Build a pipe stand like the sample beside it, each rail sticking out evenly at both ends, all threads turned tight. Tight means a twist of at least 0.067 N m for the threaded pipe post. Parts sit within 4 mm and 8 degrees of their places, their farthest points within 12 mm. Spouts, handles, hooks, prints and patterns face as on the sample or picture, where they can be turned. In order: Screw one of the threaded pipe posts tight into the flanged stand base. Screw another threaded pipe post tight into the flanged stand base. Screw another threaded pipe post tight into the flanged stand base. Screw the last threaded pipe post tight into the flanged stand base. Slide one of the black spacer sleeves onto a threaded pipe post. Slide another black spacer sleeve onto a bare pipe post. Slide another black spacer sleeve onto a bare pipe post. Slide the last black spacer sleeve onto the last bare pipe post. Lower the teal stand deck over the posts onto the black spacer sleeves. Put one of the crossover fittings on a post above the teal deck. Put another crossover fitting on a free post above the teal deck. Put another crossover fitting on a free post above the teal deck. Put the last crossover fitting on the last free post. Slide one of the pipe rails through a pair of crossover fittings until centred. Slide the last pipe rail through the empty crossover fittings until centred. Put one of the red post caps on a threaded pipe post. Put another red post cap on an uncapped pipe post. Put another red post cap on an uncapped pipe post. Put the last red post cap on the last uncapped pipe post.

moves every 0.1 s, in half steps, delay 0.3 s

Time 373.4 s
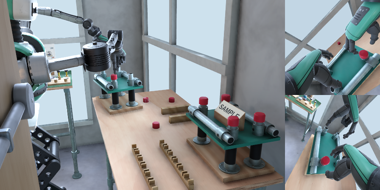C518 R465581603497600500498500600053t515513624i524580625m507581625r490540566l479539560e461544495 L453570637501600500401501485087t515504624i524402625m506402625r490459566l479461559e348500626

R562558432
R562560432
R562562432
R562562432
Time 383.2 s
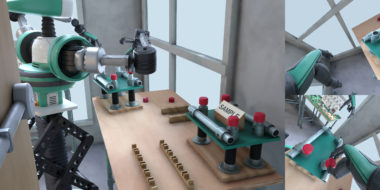C518 R483584617498600498449500586026t514525624i523566625m504566625r489543556l478542551e505552517 L417570704501600501416501446087t515504624i524402625m506402625r490459566l479461559e326500651

R500526498
R500536498
R500546498i498480493
R500554498
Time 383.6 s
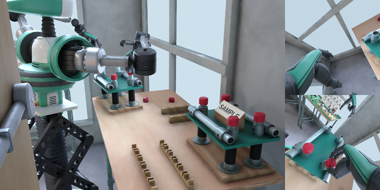C518 R483587618497600499449499586026t514525624i523566625m504566625r489543556l478542551e505553517 L417570704501600501416501446087t515504624i524402625m506402625r490459566l479461559e326500651

R503550496
R503546496
R503540496
hold
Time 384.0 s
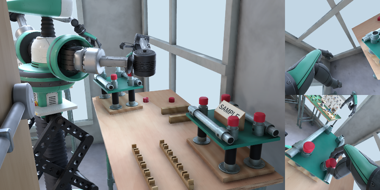C518 R483590618497600500449499586026t513524624i524565624m504565624r489543556l478542551e505555516 L417570704501600501416501446087t515504624i524402625m506402625r490459566l479461559e326500651

hold
hold
R503538496
R503542496
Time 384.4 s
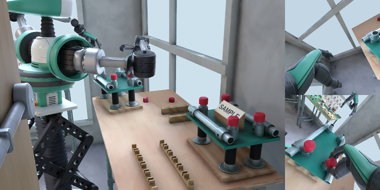C518 R483592618498600500449498586025t513525624i524565624m504565624r489543556l478542551e504555516 L417569704501600501416501446087t515504624i524402625m506402625r490459566l479461559e326500651

R503542496
hold
hold
R503540496
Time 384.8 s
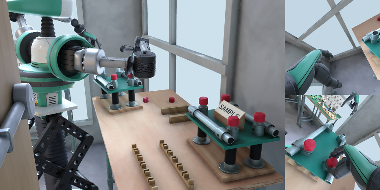C518 R483593618498600500449498586025t514524624i525565624m504565623r489543556l478542551e504556516 L417570704501600501416501446087t515504624i524402625m506402625r490459566l479461559e326500651

R503542496
R502540498
Rt505537483i496480493m501483493
hold
hold
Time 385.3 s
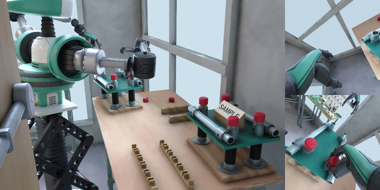C518 R483595618497600500449499586018t514529623i524563624m504562623r489543556l478542551e504556516 L417570704501600501416501446087t515504624i524402625m506402625r490459566l479461559e326500651

R500536498
R500544498e500502502
Re500504502
hold
hold
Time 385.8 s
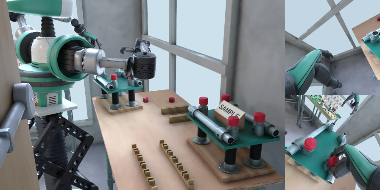C518 R483595618497600501449497586018t515529623i524562625m505562623r489543556l478542551e504557515 L417569704501600501416501446087t515504624i524402625m506402625r490459566l479461559e326500651

R500526498
R500508498t504529489i497485495m500487495
R500504500t501510498i499495499m500495499
R500502500t500499500i500500499m500500499
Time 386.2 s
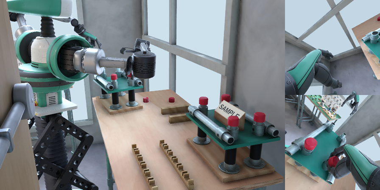C518 R483595618497600501449497586018t515529623i524562625m505562623r489543556l478542551e504556515 L417569703501600501416501446087t515504624i524402625m506402625r490459566l479461559e326500651

Rt500499500i500501500m500501500
Rt500499500i500502500m500502500
Rt500498499i500503500m500502500
Rt500495500i500507500m500507501r500499501l500499501
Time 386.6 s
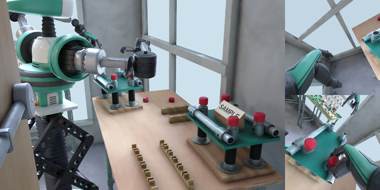C518 R483595618496600499449499586020t515527623i524563625m505562623r489543556l478542551e504556515 L417570704501600501416501446087t515504624i524402625m506402625r490459566l479461559e326500651

Rt500488501i500515501m501516502r500498504l500498504
Ri500518500m502520502r500499503l500499503
Ri500510500m502519502r500499507l501498504
Ri500503500m501504500l501499504
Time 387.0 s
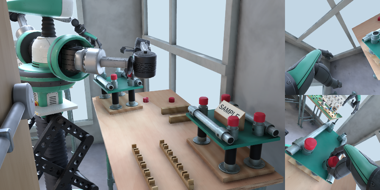C518 R483595618497600499449500586025t515525623i524566624m505565623r489543556l478542551e504556516 L417569704501600501416501446087t515504624i524402625m506402625r490459566l479461559e326500651

R500496500m500497500l501499504
R500474500r500500502
R500450500t500499500m500498500r500500502l501500502
R505434507500496500500
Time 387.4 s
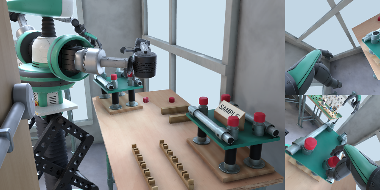C518 R483595618497600498449500586053t515514624i524581625m507585625r490541563l478539556e504556516 L417570704501600501416501446087t515504624i524402625m506402625r490459566l479461559e326500651

R512436516500490500500
R527470534500480498500e504488553
R543514551500470498500e502502571
R550540562500464498500e498514585
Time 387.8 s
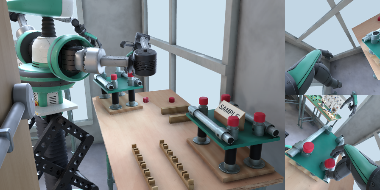C518 R484586618497600498448500585052t515513624i524580625m506580625r490541566l479539559e505553517 L417570704501600501416501446087t515504624i524402625m506402625r490459566l479461559e326500651

R551546564502462498500e491518592
R550550560502462498500e484518595
R547554555503466496500
R534576543503474496500
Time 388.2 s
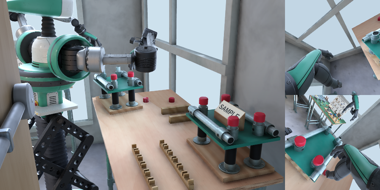C518 R491586628498600498432500573052t515513624i524580625m507580625r490541566l479539560e505553531 L417569704501600501416501446087t515504624i524402625m506402625r490459566l479461559e326500651

R524592530500482498500
R516606516500490498500
R511606510502494498500
R507592505502496498500e487530518
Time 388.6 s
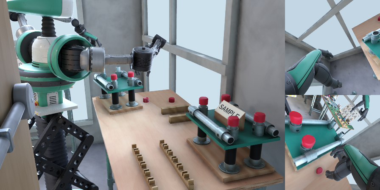C518 R501601640499600499415499553052t515513624i524580625m507580625r490541566l479539560e499560553 L417570704501600501416501446087t515504624i524402625m506402625r490459566l479461559e326500651

R503570505500496498500
R504538503
R500514500
R500502500
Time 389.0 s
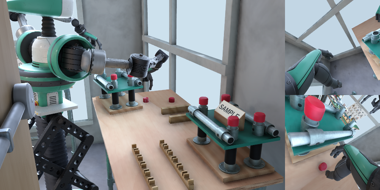C518 R503621642499600500413499549052t515513624i524580625m507580625r490541566l479539560e496566558 L417570704500600501416501446087t515504624i524402625m506402625r490459566l479461559e326500651

hold
R500502500
R500522500
R500546500
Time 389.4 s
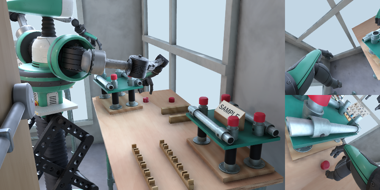C518 R503625643500600500412500548052t515513624i524580625m507580625r490541566l479539560e496567558 L417570704501600501416501446087t515504624i524402625m506402625r490459566l479461559e326500651

R500556500
R500550500
R500530498
hold
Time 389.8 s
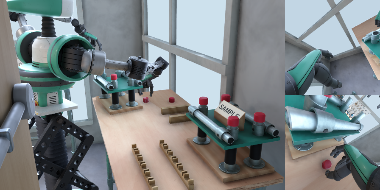C518 R503630643500600500412500548052t515513624i524580625m507580625r490541566l479539560e494569559 L417570704501600501416501446087t515504624i524402625m506402625r490459566l479461559e326500651

hold
hold
Rt500502500i500498500m500498500
Rt500505500i500495500m500496500
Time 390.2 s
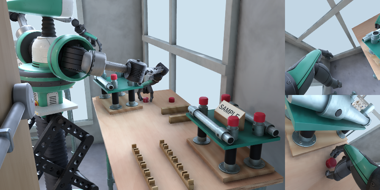C518 R503637642500600500412500548052t515513624i524580625m507580625r490541566l479539560e493572560 L417570704501600501416501446087t515504624i524402625m506402625r490459566l479461559e326500651

Rm500496500
Rt500505500i500495500m500496500
Rt500504500i500495500m500496500
R500500500t500504500i500495500m500496500
Rt500504500i500495500m500496500
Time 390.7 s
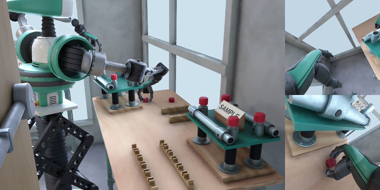C518 R503637642500600500412500548043t515518624i524575625m506576625r490541566l479539560e493572560 L417570704501600501416501446087t515504624i524402625m506402625r490459566l479461559e326500651

Rt500504500i500495500m500496500
Rt500504500i500495500m500496500
Rt500504500i500495500m500496500
Rt500499500i499500500m500496500
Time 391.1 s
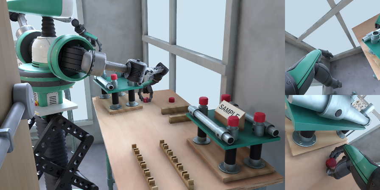C518 R503637642500600500412500548034t515522624i524570625m506572625r490541566l479539560e493572560 L417570704501600501416501446087t515504624i524402625m506402625r490459566l479461559e326500651

Rt501506499i499497499m500498500
Rt502523494i498490497m499492497r500500498l500501498
Rt504537486i498482494m499486494r500500497l501500497
Rt503530490i498485496m499488495
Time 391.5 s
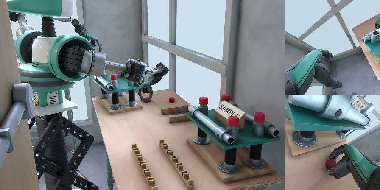C518 R503637642500600500412500548031t515521625i524568626m506568625r490541566l479539560e493572560 L417570704501600501416501446087t515504624i524402625m506402625r490459566l479461559e326500651

Rt503529490i498484495m500486494r500500497l501500497
Rt502529490m500485494r500500497
Ri498484495l500500498
Rr500500497l500500498
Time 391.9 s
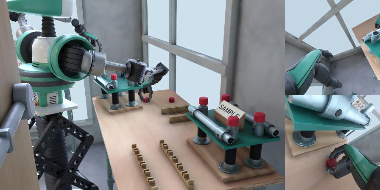C518 R503637642500600500412500548027t515526624i524566625m505569625r490541563l479539557e493572560 L417570704501600501416501446087t515504624i524402625m506402625r490459566l479461559e326500651

R500496500
R500474500r500501497l500501498
R498446502
R495418503
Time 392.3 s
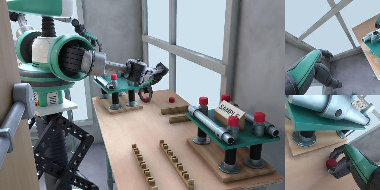C518 R503637642500600500412500548026t514525624i525566625m506568625r490540560l479539554e493572560 L417570704501600501416501446087t515504624i524402625m506402625r490459566l479461559e326500651

R492400503r500501498l500501498e520456485
R485390506e518450488
R478390509e511452496
R472392514t504532488i497484495m500484494r500501499l500501499e503456505
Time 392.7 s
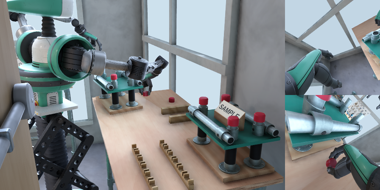C518 R503621643500600500412500548026t514525624i525565625m506568625r490541558l478540552e496566558 L417570704501600501416501446087t515504624i524402625m506402625r490459566l479461559e326500651

R463400519l500501500e499458508
R445416528
R428434538
R414448546
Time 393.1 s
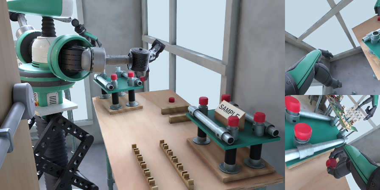C518 R497599646500600500413500548026t514525624i524566625m506568625r490543556l478542551e498556558 L417570704501600501416501446087t515504624i524402625m506402625r490459566l479461559e326500651

R408456549t504534487i497483494m499483493
R406464549i497482494m499482493e474478543
R408468547500500500500t505535486
R419482541t505536485m499482492
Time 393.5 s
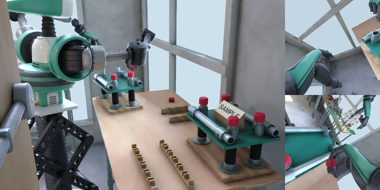C518 R480587655500600499412501548026t514525624i524566625m507568625r490543556l478542551e494552565 L417570704500600501416501446087t515504624i524402625m506402625r490459566l479461559e326500651

R435494533500502500500t505537485i497482493
R463502519
R487502506
Rt505538484i496481493m500481492
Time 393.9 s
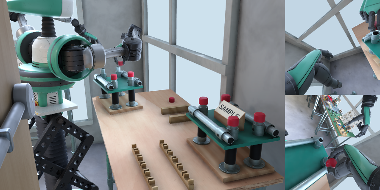C518 R464583663501600499413501548026t514526624i525565625m506568625r490543556l478542551e489549572 L417570704501600501416501446087t515504624i524402625m506402625r490459566l479461559e326500651

hold
hold
hold
R500504500
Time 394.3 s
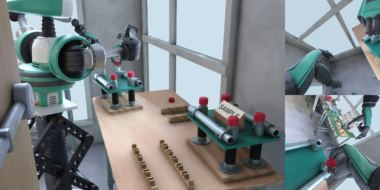C518 R461583664501600499413501549026t514525624i524565625m507568625r490543556l478542551e487549574 L417570704500600501416501446087t515504624i524402625m506402625r490459566l479461559e326500651

R500510500498500502500
R500516500
R500518500498498502500
R500520500
R498520500500500500500
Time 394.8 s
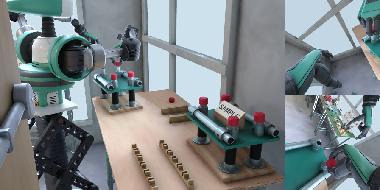C518 R461584664500600498413501549026t514525624i524565625m507568625r490543556l478542551e487550575 L417570704501600501416501446087t515504624i524402625m506402625r490459566l479461559e326500651

R498526500t506540482m499480491
R500536500
R500546500t506540482i497481493m499481492e502514498
R502550500
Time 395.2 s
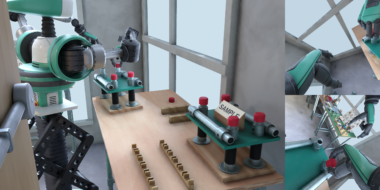C518 R461587664499600498413500549026t514525624i524564625m507568625r490543556l478542551e487552575 L417569704501600501416501446087t515504624i524402625m506402625r490459566l479461559e326500651

R504542503
R504540501
hold
hold
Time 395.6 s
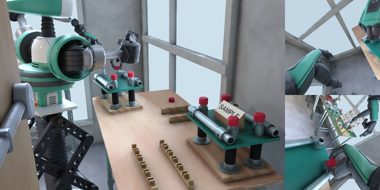C518 R460591664499600498413500549025t515525624i524564624m507567624r490543556l478542551e487553574 L417569704501600501416501446087t515504624i524402625m506402625r490459566l479461559e326500651

hold
R506538503
R506544503
R506544503
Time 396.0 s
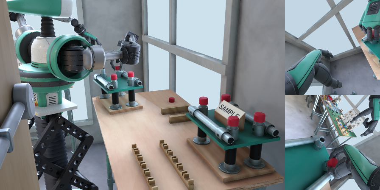C518 R460592664499600499413500549024t516525624i524562624m507567623r490543556l478542551e487554574 L417569703501600501416501446087t515504624i524402625m506402625r490459566l479461559e326500651

Rt503538483i497484495m498482494
hold
hold
R507534507
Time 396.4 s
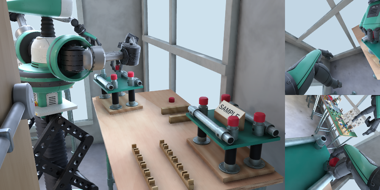C518 R460595664499600499412499548016t518529623i523558622m507563622r490543556l478542551e487555574 L417569703501600501416501446087t515504624i524402625m506402625r490459566l479461559e326500651

R507542507
hold
hold
hold
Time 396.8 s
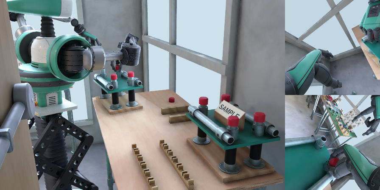C518 R460595664498600499412499548016t518528623i523556623m506562623r490543556l478542551e487555574 L417569703501600501416501446087t515504624i524402625m506402625r490459566l479461559e326500651

R509524505
R509510505t501531489i499491497m500489496
R507504507t500511498i500496499m500496499
Rt500499500i500500499m500499500
R507504505t499499500i499501500m499501500
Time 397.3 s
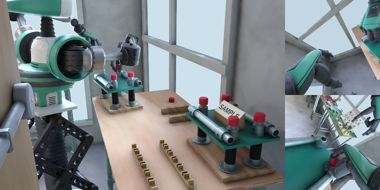C518 R460595664498600499412499548016t518528623i522556623m506562623r490543556l478542551e487555574 L417569703501600501416501446087t515504624i524402625m506402625r490459566l479461559e326500651

Rt499499499i499501499
Rt499499499i499501500m500502500
Rt498495500i500507501m500506501r500499501l500499501
Rt497489500i500517502m501515502r500497503
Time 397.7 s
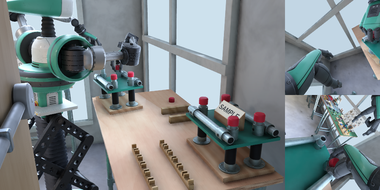C518 R460595664499600498412500548020t519525624i523558623m506564623r490543556l478542551e487555574 L417569704501600501416501446087t515504624i524402625m506402625r490459566l479461559e326500651

Rt497488501i500524502m501520502r500498506l501498505
R502504502t498493500i500524501m501520501r500499504l501499503
Ri500509500m500506500r500500503l501499506
R498492500i501499500m500497500r500500502
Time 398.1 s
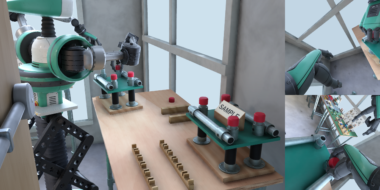C518 R461595664499600498412500548037t517518624i523568624m506573624r490541558l478541552e487555574 L417569704501600501416501446087t515504624i524402625m506402625r490459566l479461559e326500651

R498470498i501495501l500499504
R502446498t500499501i500497501r500500502l500500502
R513432496500504500500i500499500r500500502e502464498
R527432492500510500500r500500502e510460487
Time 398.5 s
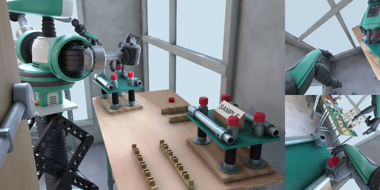C518 R461595665499600497413501549054t515514624i523583625m506584625r490540562l479539557e487555574 L417570704501600500416501446087t515504624i524402625m506402625r490459566l479461559e326500651

R557458482500522500500r500500502
R581492473500530500500
R593522471500534500500
R593540471500532500500
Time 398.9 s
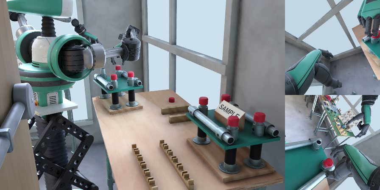C518 R464582664500600498414501552052t515513625i524580625m506580625r490540564l478539559e488548573 L417570704501600501416501446087t515504624i524402625m506402625r490459566l479461559e326500651

R589552473500532500500
R585554474500532498500e526520449
R583556474500532498500e522516457
R585556474502530498500e518518458
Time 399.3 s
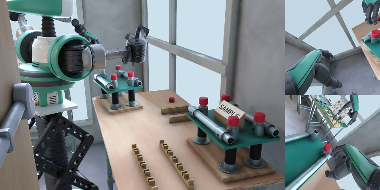C518 R482585658499600498428501570052t515513625i524580625m506580625r490540566l478539559e495550563 L418570704501600501416501446087t515504624i524402625m506402625r490459566l479461559e326500651

R585556474502530500500
R587556474500530500500
R587556474500532498500
R585556474500532498500
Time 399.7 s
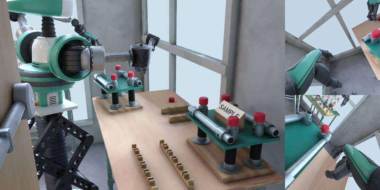C518 R500596653499600498446501584052t515513625i524580625m506580625r490540566l478539559e500554553 L417570704501600500416501446087t515504624i524402625m506402625r490459566l479461559e326500651

R583556474500532498500
R585554474502532498500
R585556474502530498500e499514492
R583554474500530498500
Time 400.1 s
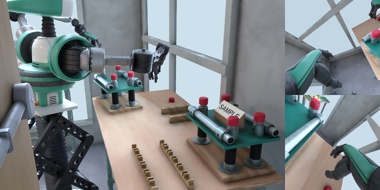C518 R518609648499600499467501594052t515513625i524580625m506580625r490540566l478539559e501559547 L417570704501600501416501446087t515504624i524402625m506402625r490459566l479461559e326500651

R570544478500526498500
R551534485500520500500
R527518494
hold
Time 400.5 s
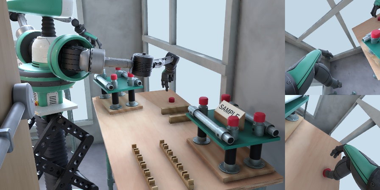C518 R536620642499600500490500599052t515513625i524580625m506580625r490540566l478539559e501563546 L417570704501600501416501446087t515504624i524402625m506402625r490459566l479461559e326500651

R500498500500500498500
hold
hold
R500526498
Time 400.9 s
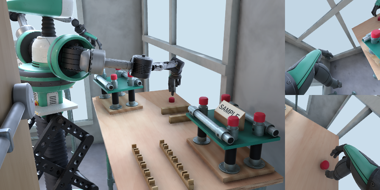C518 R543625640499600500498500600052t515513625i524580625m506580625r490540566l478539559e500565548 L417570704500600501416501446087t515504624i524402625m506402625r490459566l479461559e326500651

R500552498
R498560500
R498548500
R498528498
